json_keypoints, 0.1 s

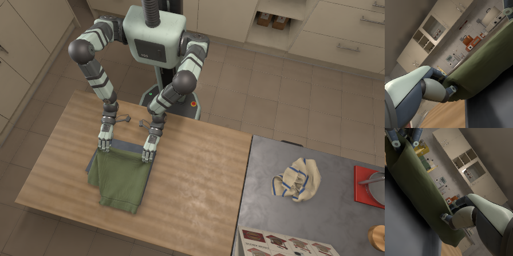R 600 -85 92, 68 4 -74, 72 19 67, 1, tips 17 38 102, 17 53 106, 5 49 105, -11 43 101. L 601 103 93, 67 -5 -74, -74 -7 -67, 1, tips 17 -37 102, 17 -53 106, 4 -48 106, -10 -42 101. Base. Camera 820 348 1142, -37 -7 -93, -24 97 3
{"right": {"points": [518.3, -89.1, 180.3, 592.1, -86.7, 85.2, 606.9, -82.9, 99.0], "thumb": [17.3, 37.6, 102.2], "index": [17.2, 52.9, 106.2], "middle": [4.6, 48.6, 104.8], "ring": [-10.6, 42.6, 100.9]}, "left": {"points": [519.9, 109.4, 181.3, 593.1, 102.5, 85.9, 608.4, 103.9, 99.7], "thumb": [17.4, -37.1, 101.5], "index": [17.5, -53.0, 105.9], "middle": [4.0, -47.6, 105.8], "ring": [-9.6, -41.8, 100.8]}, "base": [0.0, 0.0, 0.000]}

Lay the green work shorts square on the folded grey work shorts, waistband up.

{"right": {"points": [507.3, -89.0, 171.7, 582.5, -86.7, 77.6, 596.7, -83.4, 91.2], "thumb": [19.1, 71.6, 78.2], "index": [16.4, 23.8, 91.2], "middle": [4.1, 37.3, 98.4], "ring": [-9.4, 40.1, 100.0]}, "left": {"points": [509.6, 109.8, 172.9, 583.9, 102.8, 78.4, 598.6, 104.2, 91.9], "thumb": [18.8, -69.4, 78.6], "index": [16.4, -25.1, 92.1], "middle": [4.1, -33.2, 98.0], "ring": [-9.5, -38.8, 99.4]}, "base": [0.0, -0.1, 0.000]}
